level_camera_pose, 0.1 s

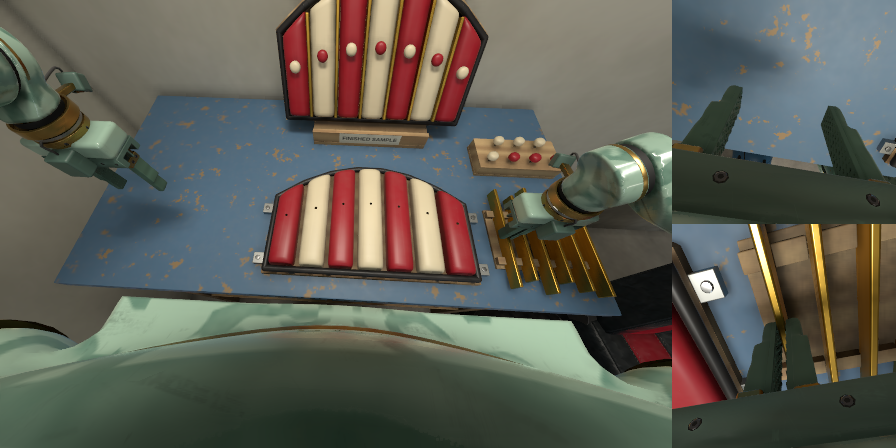R 365 439 176, 0 100 0, 100 0 -6, 6. L -364 345 238, 0 100 0, 100 0 -6, 68. Base. Head 3 66. Camera 471, 0 91 41, 100 0 0
R591610294500600500600500494006 L409586310500600500600500494068 B500500500 E500500

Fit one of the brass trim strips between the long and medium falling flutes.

R591609294500600500600500494000
